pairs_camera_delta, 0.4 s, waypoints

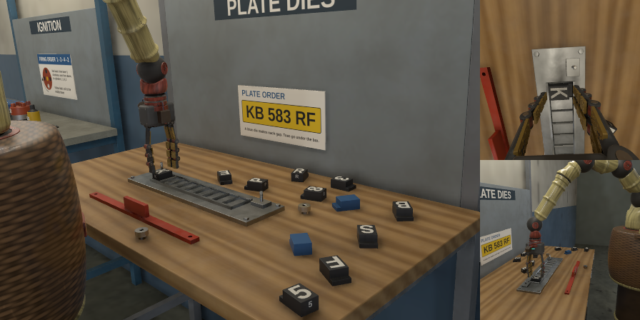R -229 11 1414, 6 96 27, 74 -22 63, 59. Base. Camera 440, -6 -96 -27

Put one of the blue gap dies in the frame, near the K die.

position x=+108 y=-12 z=-68 rotation rx=+0.4 ry=+7.3 rz=+2.5 grip=+10
